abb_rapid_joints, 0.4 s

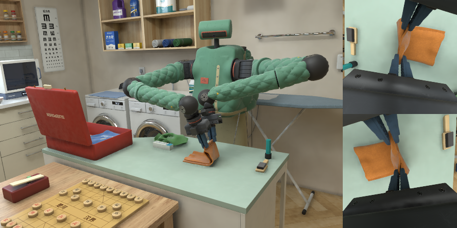R joints 86 6 -92 82 102 -76 -110, 728 272 896, -23 25 -94, -4 96 26, 4. L joints 103 54 -114 128 70 -86 76, 644 269 897, 22 26 -94, 3 -96 -26, 8. Torso joints 624. Base. Camera 1869 916 1375, -79 -57 -24, -58 82 -5
T_ROB_R: MoveAbsJ [85.7,5.6,-92.2,81.7,102.4,-75.8,-110.2], vmax, fine, tool0;
T_ROB_R: g_MoveTo 4.3;
T_ROB_L: MoveAbsJ [102.9,53.8,-114.4,128.0,70.3,-85.9,76.0], vmax, fine, tool0;
T_ROB_L: g_MoveTo 7.8;
Set_torso [623.6];
Set_base [0.0,0.0,0.0];

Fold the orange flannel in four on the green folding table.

T_ROB_R: MoveAbsJ [82.3,11.1,-90.5,86.0,102.0,-70.4,-113.6], vmax, fine, tool0;
T_ROB_R: g_MoveTo 3.2;
T_ROB_L: MoveAbsJ [101.7,46.1,-116.3,126.3,69.1,-91.5,81.0], vmax, fine, tool0;
T_ROB_L: g_MoveTo 4.8;
